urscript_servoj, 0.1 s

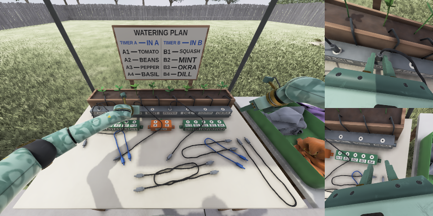R joints 91 75 -88 96 104 -65 19, 559 -426 197, 48 16 -86, 33 -94 1, 34. L joints 61 31 -69 84 28 -63 82, 680 185 91, 81 0 -59, 0 -100 -1, 22. Torso joints 313. Base. Head 0 43. Camera 159 0 574, 73 0 -68, 0 -100 0
servoj([1.5937, 1.3036, -1.5347, 1.6695, 1.8112, -1.1327, 0.3399]) # right
rq_move(177) # right
servoj([1.0564, 0.5429, -1.2051, 1.4583, 0.4947, -1.1077, 1.4336]) # left
rq_move(205) # left
set_torso([0.313])
set_base([0.000, 0.000, 0.0000])
set_head([-0.0015, 0.7496])

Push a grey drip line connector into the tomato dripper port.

servoj([1.0613, 0.5451, -1.2009, 1.4661, 0.5058, -1.1184, 1.4300]) # left
set_base([0.000, 0.000, -0.0003])
